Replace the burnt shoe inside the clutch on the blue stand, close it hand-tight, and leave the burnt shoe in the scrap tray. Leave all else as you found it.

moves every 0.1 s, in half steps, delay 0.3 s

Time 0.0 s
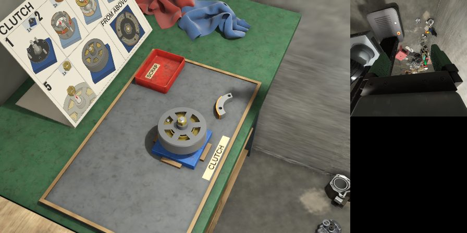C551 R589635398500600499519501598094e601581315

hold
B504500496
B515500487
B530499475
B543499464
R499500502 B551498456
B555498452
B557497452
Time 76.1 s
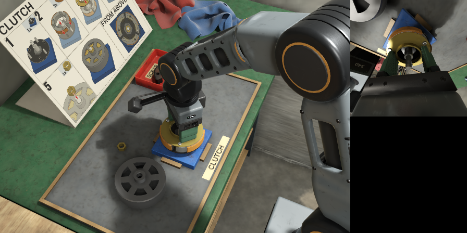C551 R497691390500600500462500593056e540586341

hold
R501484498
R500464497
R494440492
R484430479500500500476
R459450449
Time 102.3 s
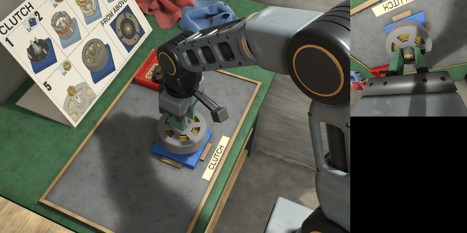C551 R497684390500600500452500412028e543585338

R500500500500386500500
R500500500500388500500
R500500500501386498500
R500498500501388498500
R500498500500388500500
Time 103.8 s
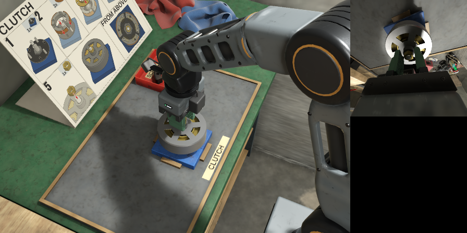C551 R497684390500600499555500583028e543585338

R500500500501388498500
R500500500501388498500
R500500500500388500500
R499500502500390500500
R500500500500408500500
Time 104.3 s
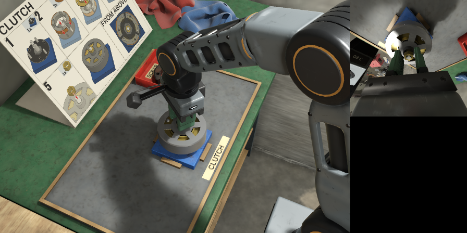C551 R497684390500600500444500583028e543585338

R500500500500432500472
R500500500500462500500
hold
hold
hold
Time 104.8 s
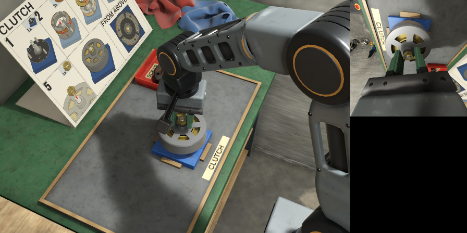C551 R497684390500600500401500514028e543585338

hold
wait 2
R500498500500526500500
R500500500500556500500
R500500500500584500500
R500500500500602500500
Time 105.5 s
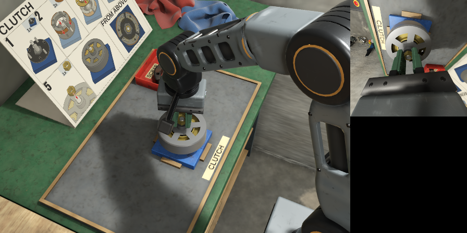C551 R497684390500600500401500512018e543585338

R500500500500610500500
R500500500499614502500
R500500500500614503500
R500500500502614501500
R500500500500614500500
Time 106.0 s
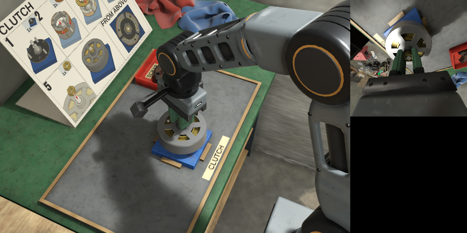C551 R497684390501600500440500580018e543585338

R500500500499612502500
R500500500499612502500
R500500500500614500500
R500500500500614500500
R500500500499612502500
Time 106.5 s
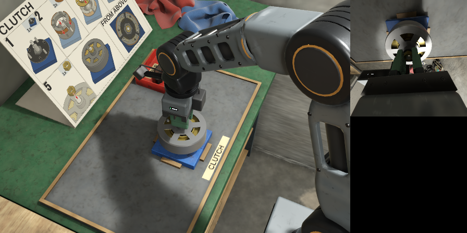C551 R497684390500600500543500590018e543585338

R500500500500614503500
R500500500502614501500
R500500500499614502500
R500500500499614502500
R500500500500612500500
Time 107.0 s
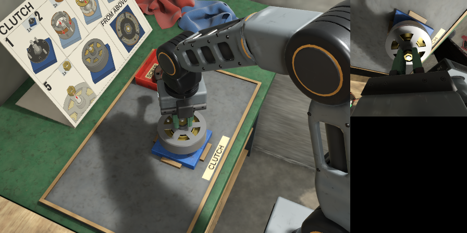C551 R497684390500600500600500505018e543585338

R500500500502612501500
R500500500500614503500
R500500500500612503500
R500500500500612500500
R500500500500608500500
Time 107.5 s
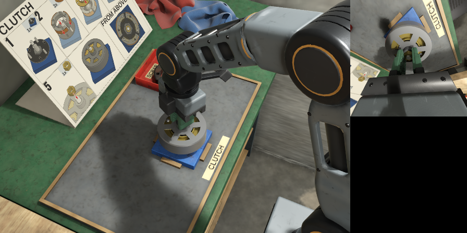C551 R497684390500600500551500414018e543585338

R500500500500592500500
R500500500500570500510
R500500500500538500500
R500500500502512501500
hold
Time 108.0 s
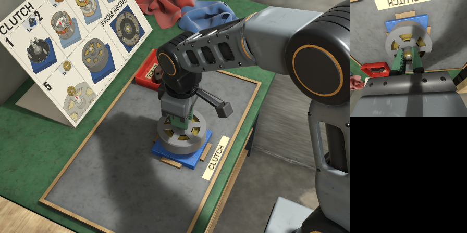C551 R497684390500600500455500411018e543585338

R500500500500500500500
hold
hold
hold
R500500500500472500500
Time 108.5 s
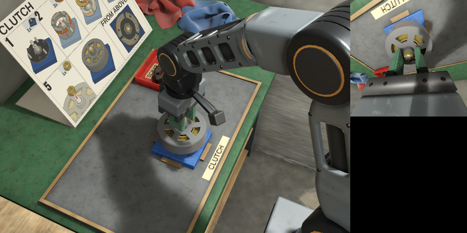C551 R497684390500600500440500420028e543585338

R500500500500442500500
R500498500500418500500
R500498500500398500500
R500500500500388500500
R500500500501388498500
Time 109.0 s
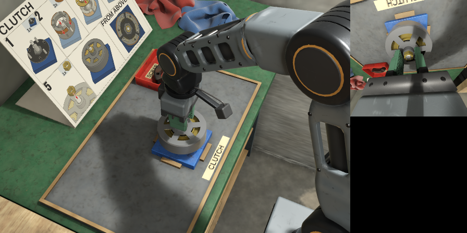C551 R497684390500600500466500406028e543585338

R500500500501388498500
R500500500498388499500
R500500500498388499500
R500500500500386500500
R500500500500386500500
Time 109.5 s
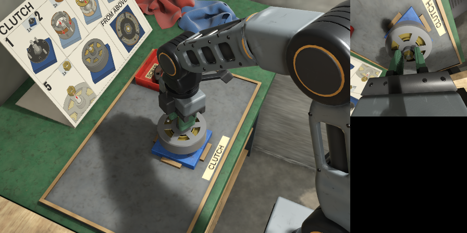C551 R497684390500600500565500424028e543585338

R500500500501388498500
R500500500501388498500
R500500500500386500500
R500500500500386500500
R500500500500386500500
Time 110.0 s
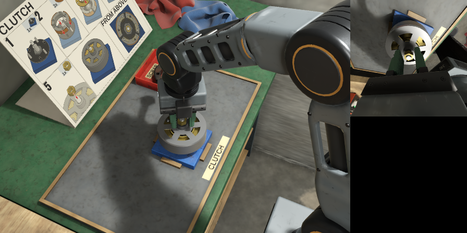C551 R497684390500600500599500511028e543585338

R500500500501386498500
R500500500501388498500
R500500500500388500500
R500500500500388500500
R500500500501388498500
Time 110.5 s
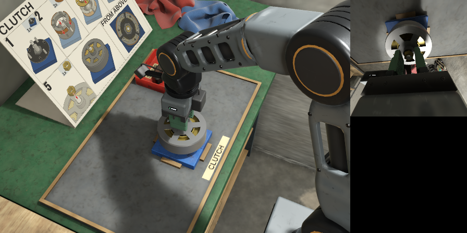C551 R497684390500600500526500596028e543585338

R500500500501386498500
R500500500500386500500
R500500500500390500500
R500500500501410498500
R500500500501432498472
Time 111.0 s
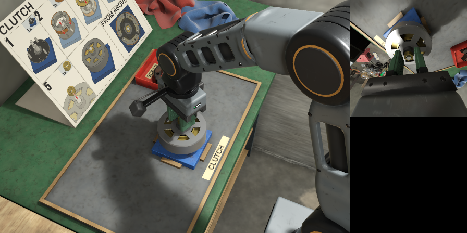C551 R497684390500600500427500569028e543585338

R500500500500462500500
R500500500500488500500
R500500500500498500500
hold
hold
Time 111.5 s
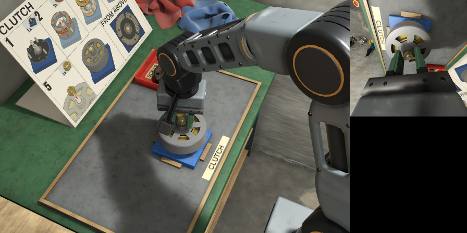C551 R497684390500600500401500512028e543585338

hold
hold
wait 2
R500500500500528500500
R500500500500558500500
R500500500500582500500
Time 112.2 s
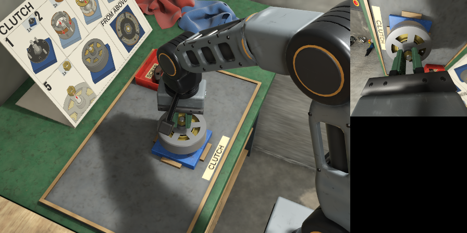C551 R497684390500600500401500512018e543585338

R500500500499602502500
R500500500499612502500
R500500500499612502500
R500500500499612502500
R500500500500614500500
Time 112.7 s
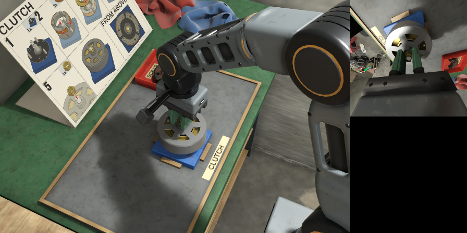C551 R497684390500600500425500566018e543585338

R500500500500614500500
R500500500500614503500
R500500500500614503500
R500500500500612500500
R500500500500612500500
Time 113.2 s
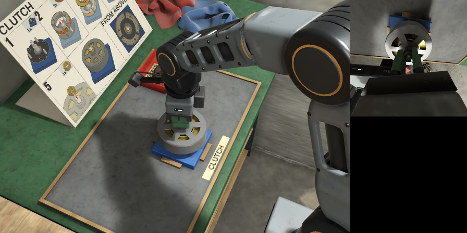C551 R497684390501600500522500597018e543585338

R500500500499612502500
R500500500499612502500
R500500500499614502500
R500500500500614503500
R498500499500612503500
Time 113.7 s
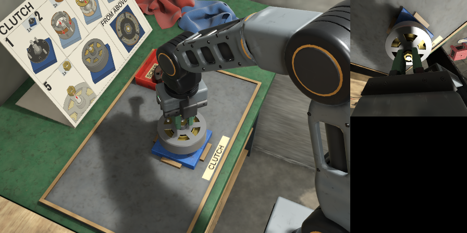C551 R497684390501600500597500526018e543585338

R498500499499612502500
R498500499499614502500
R498500499500614503500
R500500500500614503500
R500500500500612503500
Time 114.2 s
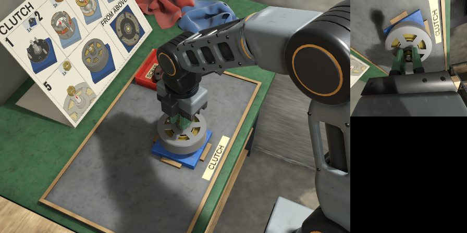C551 R497684390500600500576500435018e543585338

R500500500500610500500
R500500500500592500500
R499500502500568500510
R499500502500536500500
R499500502500512500500
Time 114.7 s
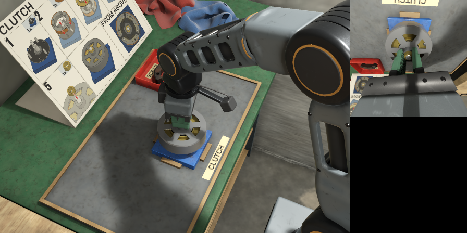C551 R497684390500600500479500402018e543585338

hold
hold
hold
hold
hold
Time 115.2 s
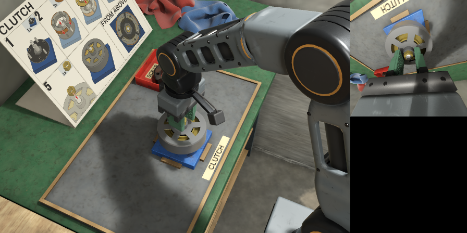C551 R497685390500600500440500420028e543585338

R501500498500474500500
R500500500500442500500
R500500500500416500500
R500500500500398500500
R500500500500390500500
R500500500500388500500
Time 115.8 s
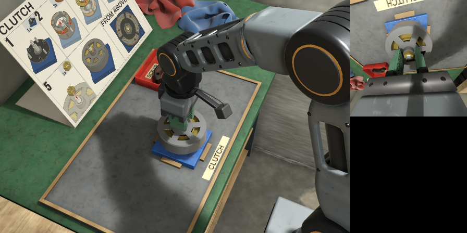C551 R497684390500600500458500409028e543585338

R500500500500388500500
R500500500501386498500
R500500500501386498500
R500500500500386500500
R500500500500388500500
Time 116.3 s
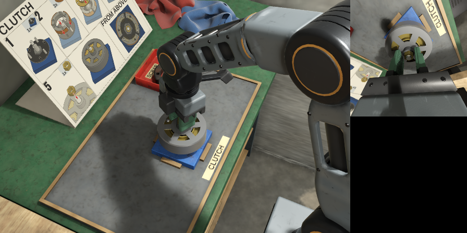C551 R497685390500600500565500424028e543585338

R500500500501386498500
R500500500501388498500
R500498500498388499500
R500498500498388499500
R500500500501386498500
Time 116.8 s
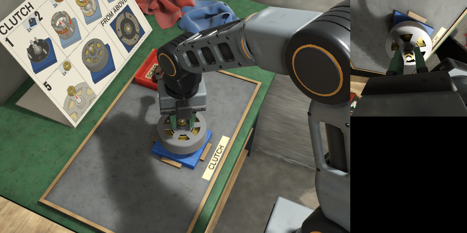C551 R497685390500600500598500522028e543585338

R500500500503386500500
R500500500500388500500
R500500500498386499500
R500500500501388498500
R500500500501388498500
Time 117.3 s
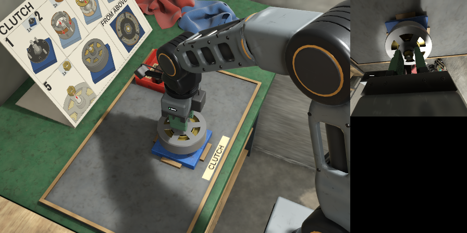C551 R497684390500600500527500596028e543585338

R500500500500386500500
R500500500500388500500
R500500500500392500500
R500500500501408498500
R500500500501430498472
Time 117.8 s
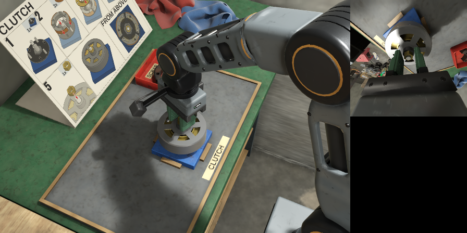C551 R497684390500600500427500569028e543585338

R500500500500462500500
hold
hold
R500500500500500500500
hold
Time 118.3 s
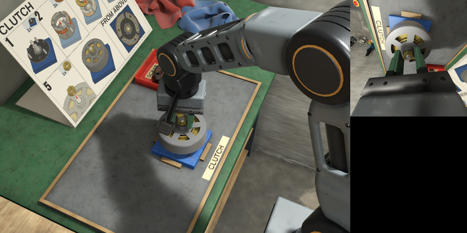C551 R497684390500600500401500512028e543585338

hold
hold
R500500500500526500500
R500500500500556500500
R500500500500582500500
R500500500499602502500
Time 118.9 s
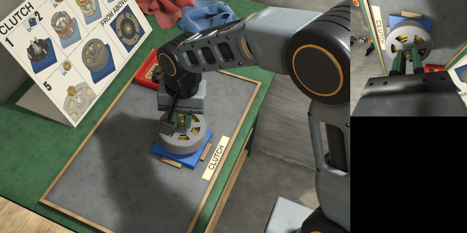C551 R497684390500600500401500515018e543585338

R498500499499610502500
R498500499500612500500
R498500499500612500500
R500500500500612503500
R500500500500612503500
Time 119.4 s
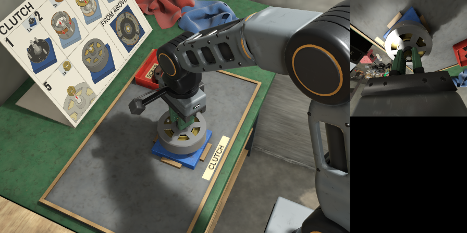C551 R497685390500600500440500580018e543585338

R500500500499612502500
R500500500499610502500
R499500502499612502500
R499500502499612502500
R499500502499612502500
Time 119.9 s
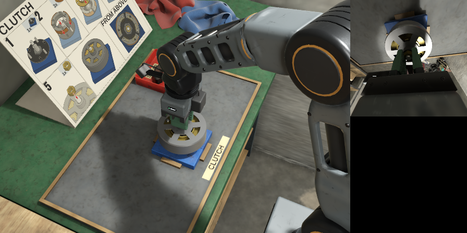C551 R497685390500600500541500591018e543585338

R499500502499612502500
R499500502500610503500
R500500500502602501500
R500500500502592501500
R500500500499574502500
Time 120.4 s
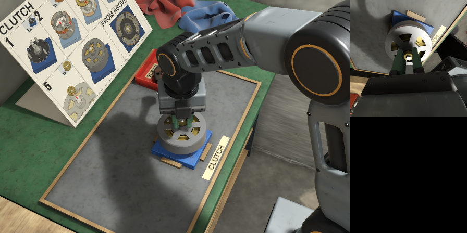C551 R497685390501600500600499508018e543585339

R500500500499558502500
R500500500500552500500
R500500500500550500500
R500500500502550501500
R500500500502550501500
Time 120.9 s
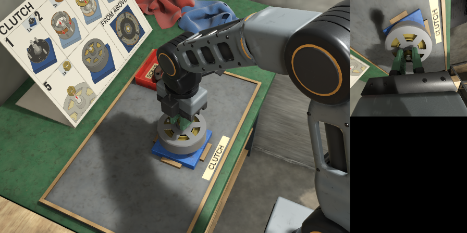C551 R497685390500600499573500432018e543585339

R500500500500546500500
R500500500500542500500
R500500500500526500500
R500500500500512500500
hold
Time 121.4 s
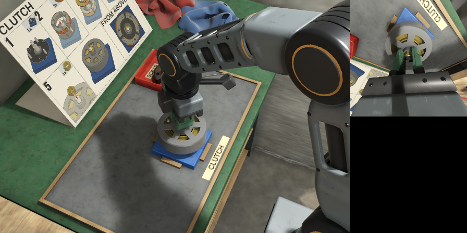C551 R497685390500600500538500407019e543585338

hold
R500500500500502500521
hold
hold
hold
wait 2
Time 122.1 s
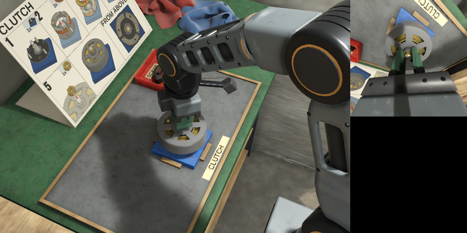C551 R497685390500600500531500405019e543585338

hold
hold
R500498500
R500486500
R500470500
R501446498
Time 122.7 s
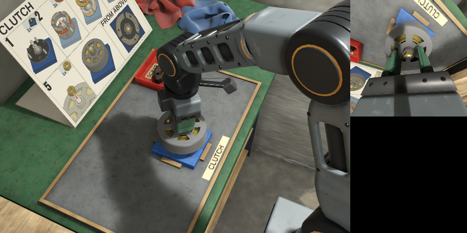C551 R497685390500600500530500405040e543585338

R507424495
R518412481
R531410466
R541426453
R545450449
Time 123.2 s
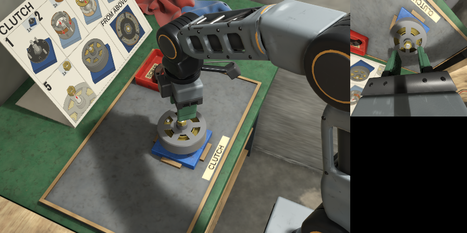C551 R498673390500600500530500405040e547582334

R536470459
R524484473
R510494488
hold
hold
